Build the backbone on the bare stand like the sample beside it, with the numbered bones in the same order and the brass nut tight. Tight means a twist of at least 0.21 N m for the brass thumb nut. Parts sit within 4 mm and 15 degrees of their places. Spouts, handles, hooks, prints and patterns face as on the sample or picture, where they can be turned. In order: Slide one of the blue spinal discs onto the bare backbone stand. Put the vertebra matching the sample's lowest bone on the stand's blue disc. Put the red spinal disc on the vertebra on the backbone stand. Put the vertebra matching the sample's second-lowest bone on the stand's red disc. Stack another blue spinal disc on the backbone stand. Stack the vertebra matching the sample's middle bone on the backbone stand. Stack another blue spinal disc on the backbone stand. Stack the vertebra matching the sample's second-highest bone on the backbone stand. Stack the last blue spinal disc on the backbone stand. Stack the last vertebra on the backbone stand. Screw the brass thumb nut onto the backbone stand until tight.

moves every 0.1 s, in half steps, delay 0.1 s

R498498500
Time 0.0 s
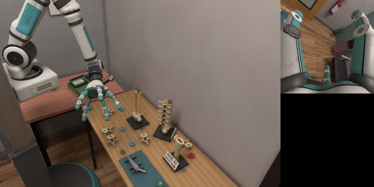C534 R451635423518536408402509484158t500410647i585472647m553573647r447573647l415472647e404517477

E509500
E533500
R498500498 E566500
E599500
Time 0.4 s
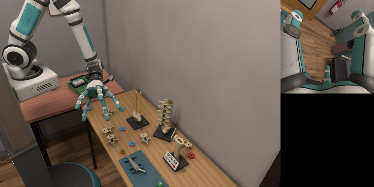C534 R450635423518536408402509484158t500410647i585472647m553573647r447573647l415472647e404517477

E622500
E631500
E625500
E603500
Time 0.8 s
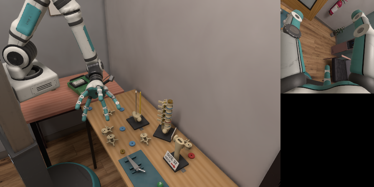C534 R450635423518536408402509484158t500410647i585472647m553573647r447573647l415472647e404517477

E568500
hold
hold
hold
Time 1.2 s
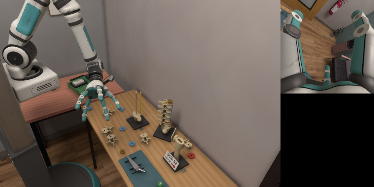C534 R450635423518536408402509484158t500410647i585472647m553573647r447573647l415472647e404517477

hold
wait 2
Rt500496498i504499498m498498500r502498500l503501500
Rt500481489i514495492m495494502r505494502l507503502
Ri514495491m488484505r512484505l519506505
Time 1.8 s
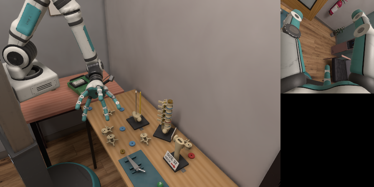C534 R450635423518536408402509484158t500408646i587472646m552571647r448571647l416473647e404517477

Rt500487492i514496492m488484505r512484505l519506505
Ri508498495m488483504r512483504l519506504
Rm488483502r512483502l519506502
Rm488483501r512483501l519506501
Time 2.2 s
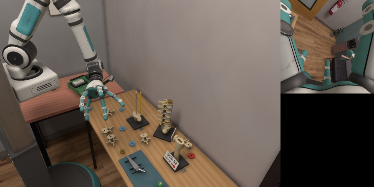C534 R450635423518536408402509484144t500392636i602467637m539554652r461554652l437479652e404517477

Rm488483499r512483499l519506499
Rm489484498r512484498l519506498
Rm492488498r511484497l515505498
Rm494491497r511484496l511504497
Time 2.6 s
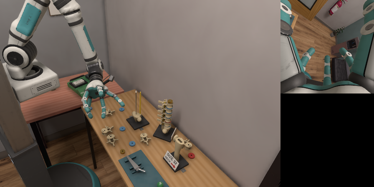C534 R450635423518536408402509484112t500392636i603467636m525534651r476534651l459487651e404517477

Rm496494497r511485494l508503497
Rt500498499m497496497r511485493l505502497
Rt500497499m497497497r511486492l504501497
Rt500497499r510486491
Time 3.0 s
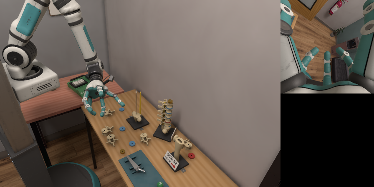C534 R450635423518536408402509484092t500390635i603467636m519526648r489516645l469490648e404517477

R499498498t500498499m499499499r509487490
Rr509487489
Rr508488488
R497498500r508489487
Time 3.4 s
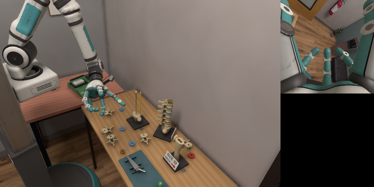C534 R450635423518536408402509484079t500388634i603467636m518525647r500500633l471491646e404517477

Rr508490486
R498512507505504493500r507491486
R499534518516512485500r506492485
R499554534524522473500r505493485
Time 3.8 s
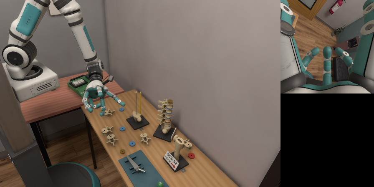C534 R450639425516539410402515489090t500388634i603467636m518525647r510487615l471491646e405518478

R499568547532534464500r503495487
R497574557534542460500r502497489
R495572558533544458500r501499492
R494570559530546458500r500500493
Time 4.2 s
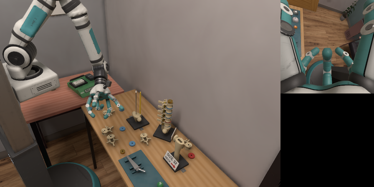C534 R450652435507554416409539518094t500388634i603467636m518525647r513482602l471491646e410522481

R494570559530548461500r500501493
R495570561528548462500
R495570561527550460500
R493568562527550460500
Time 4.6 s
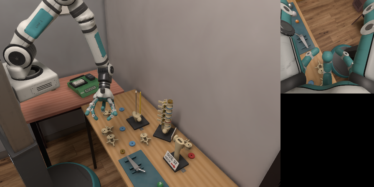C534 R449668448498570428437555555093t500388634i603467636m518525647r513483594l471491646e416528485

R489568563527552463500
R486566563527552463500
R483564562527554463500
R476560563526554466500
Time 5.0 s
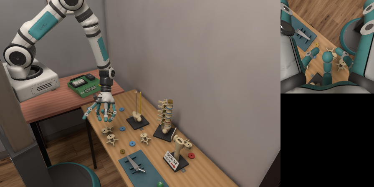C534 R446685464495584447487552584093t500388634i603467636m518525647r513483594l471491646e422535490

R467554565528556467500
R459550564530556471500
R451544563531558475500
R447536558531554481500
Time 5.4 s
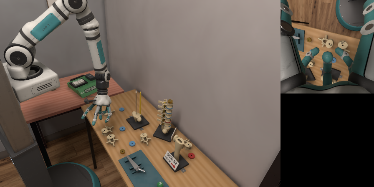C534 R439696477496593464528535589093t500388634i603467636m518525647r513483594l471491646e423537493

R451528550527550486500
R454524548527546491500
R455522546527544496500
R457520545527544499500
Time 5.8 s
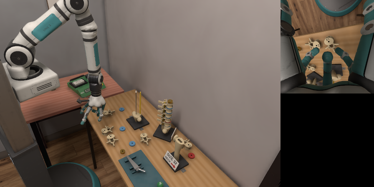C534 R429702490496599485562515577093t500388634i603467636m518525647r513483594l471491646e423539496

R461516541527542501500
R472512533521534504500
R479506522515524506500
R481504518513518507500
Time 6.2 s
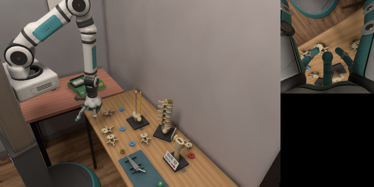C534 R423706499494600502581504558093t500388634i603467636m518525647r513483594l471491646e425541497

R484504518512518506500
R487506518512520506500
R485506520512522506500
R478506536520534512500
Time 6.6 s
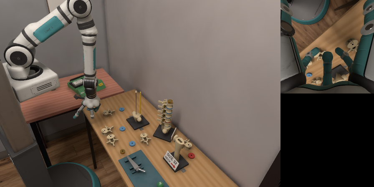C534 R420707504490599512589503546093t500388634i603467636m518525647r513483594l471491646e426543496

R467508555529548520500
R463508563533556528500
R465508564532558533500
R466508566530556537500
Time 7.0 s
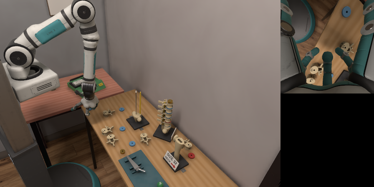C534 R413708516483592536598512514093t500388634i603467636m518525647r513483594l471490646e430548496

R467508568529556539500
R470510568527556537500
R473512568526556538500
R474518570527554540500
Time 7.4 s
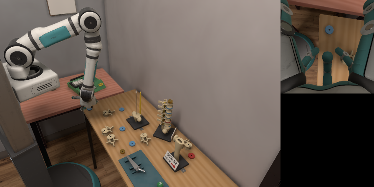C534 R406710532480577561589540479093t500388634i603467636m518525647r513483594l471490646e435560498

R474526567527550540500
R481538546519534526500
R490542526509514511500
R496530511504504502500
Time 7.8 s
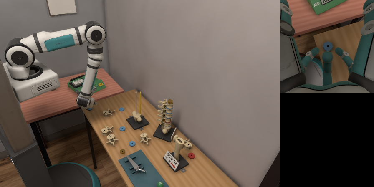C534 R402716544484562576568563463093t500388634i603467636m518525647r513483594l471490646e437578506

hold
hold
hold
hold
R501506507t500497498
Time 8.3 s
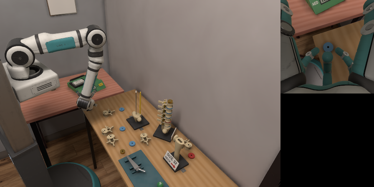C534 R402719545484562577567564463093t500388634i603467636m518525647r513483594l471490646e437583508

R501514514
R499522518
R500526516t500501500
R499526511
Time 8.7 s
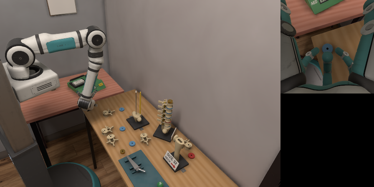C534 R402722548484562577567564463095t500385632i603467636m518525647r513483594l471490646e436585511

R498524507
R499522506t500499499
R500522503t500500501
R498518501
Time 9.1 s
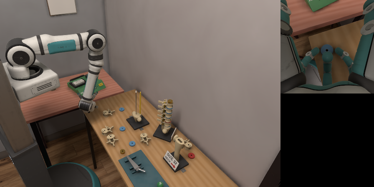C534 R402728550484562577567564463094t500386633i603467636m518525647r513483594l471490646e435591514

R499514498t500499500
Rt500501500
Rt500500499
Rt500501500
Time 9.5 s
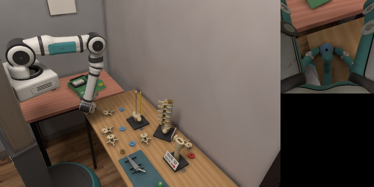C534 R402731551484562577567564463095t500385633i603467636m518525647r513483594l471490646e435594514

Rt500499499
Rt500500501
R499500498
Rt500499500
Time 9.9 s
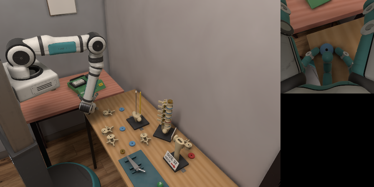C534 R402731551485562577567564463095t500385633i603467636m518525647r513483594l471490646e435594514

R499500498t500501500
Rt500500499
Rt500501500
Rt500499499
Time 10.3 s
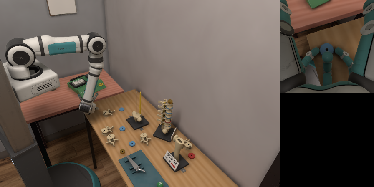C534 R402731551485562577567564463094t500386633i603467636m518525647r513483594l471490646e434594514

Rt500500501
R500500500
Rt500499500
R499500498t500501500
Rt500500499
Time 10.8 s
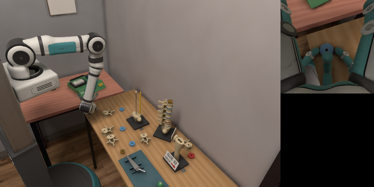C534 R402731551484562577567564463095t500386633i603467636m518525646r513483594l471490646e434594514

R500500497t500501500
Rt500499499
Rm497498500l503502500
hold
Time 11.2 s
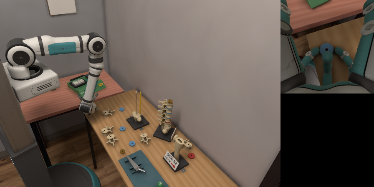C534 R402732551484562577567564463094t500386633i603467636m518524646r513483594l471490646e435595514

Rl502503501
Rt500499500l502503501
Rm498500501l502503501
Rm498499500l503503500
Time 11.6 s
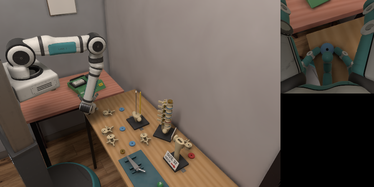C534 R402732550484562577567564463093t500385632i603467636m516522647r513483594l474492647e435595514

Rt500502501m498499500l503503500
hold
Rl504503500
Rt500499499l505504498
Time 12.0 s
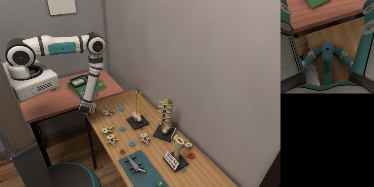C534 R402732550484562577567564463092t500386633i603467636m516522647r513483594l476492648e435595514

Rl506504497
hold
hold
R499488498l506504497
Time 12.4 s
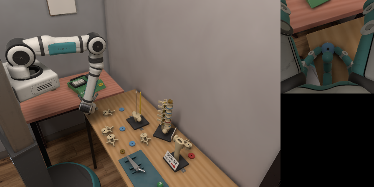C534 R402732550485562577567564463093t500385632i603467636m517522647r513483594l477493647e435595514

R500472497l506503497
R509446492497506500500t500499500
R524426486493514501500
R540426476491524502500
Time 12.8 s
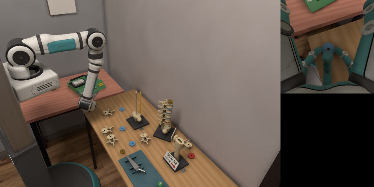C534 R405722549488564576566563458095t500384632i603467636m518524648r513483594l479493647e435583513

R552436469490532500500
R558444466490536500500
R559448465490536500500
R559448465491536502500
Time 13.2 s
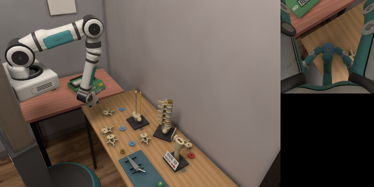C534 R415711543504569573554560441095t500384632i603467636m518524648r513483594l479493647e435570508

R559448465493536501500
R558450464494536499500
R559450462496538498500
R561448464497538497500
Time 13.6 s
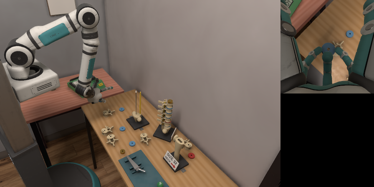C534 R429700535522572565535557425095t500385632i603467636m518524648r513483594l479493647e432556501

R559448465497538497500
R559450465499538498500
R559450465500536497500
R559448462500536497500
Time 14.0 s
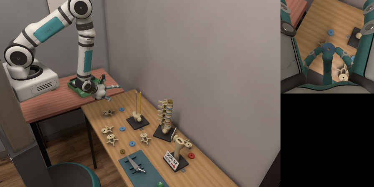C534 R443689528540573556514556418095t500385632i603467636m518524648r513483594l479493647e427544496

R559448462502538496500
R559448465502538493500
R559450465502536493500
R558448464505536493500
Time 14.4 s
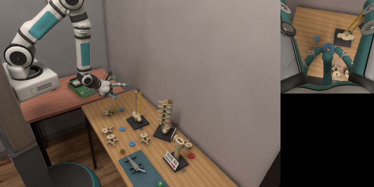C534 R456678520557570543493557418095t500385632i603467636m518524648r513483594l479493647e420534492

R558446464507536492500
R559444465505536491500
R560446469506534488500
R557456482505524491500
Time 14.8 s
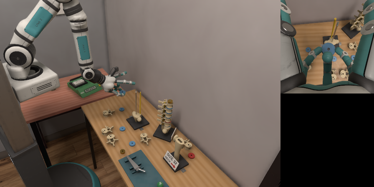C534 R470667512570565530475561425095t500385632i603467636m518524648r513483594l479493647e413526489

R549470494503514495500
R530484499
hold
R499498498
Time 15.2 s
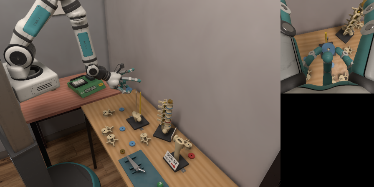C534 R478661510575562524470564429095t500385632i603467636m518524648r513483594l479493647e410523489

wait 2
R514500504499500498500
R530500512
R538500515496500498500
R540502514
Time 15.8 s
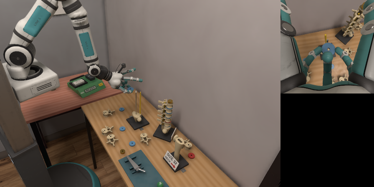C534 R481662512575562524471563428095t500385632i603467636m518524648r513483594l479493647e411524489

R530506512
R518508506499500498500
R508510501
R502512499
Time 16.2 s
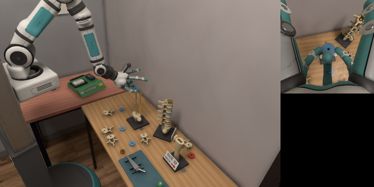C534 R488663514576561523471562427095t500385632i603467636m518524648r513483594l479493647e414527491

R499514498
R499516498
R499528498
R499542498
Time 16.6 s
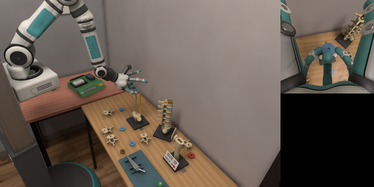C534 R489666515576561523472562427095t500385632i603467636m518524648r513483594l479493647e416530492

R499558498
R499566498
R497570497
R497572497
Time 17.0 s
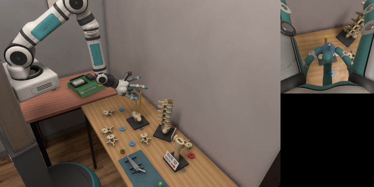C534 R489678515576561522472562427095t500385632i603467636m518524648r513483594l479493647e424540495

R499572498
R499572498
R497570500
R497570500
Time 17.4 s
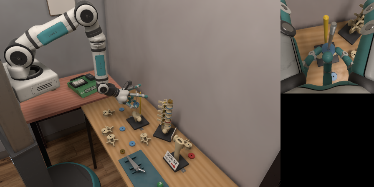C534 R489696514576561522472562427095t500385632i603467636m517524648r513483594l479493647e434558498

R499568498
R497562497
R497542497
R497524500
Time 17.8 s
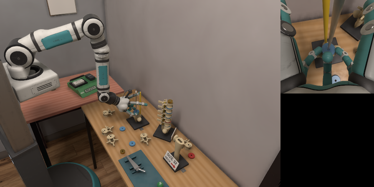C534 R489709514576561523472562427095t500385632i603467636m517524648r513483594l479493647e438569499

hold
hold
R499500498t500501500l499500500
hold
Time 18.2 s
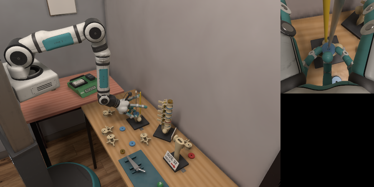C534 R489712514576561522472562427095t500385632i603467636m519523648r513483594l479493646e438572499

Rm502503499l497499499
Rt500499500m502503500l497500500
Rt500500501m502502500l496501500
Rt500499500m502503499l496501499
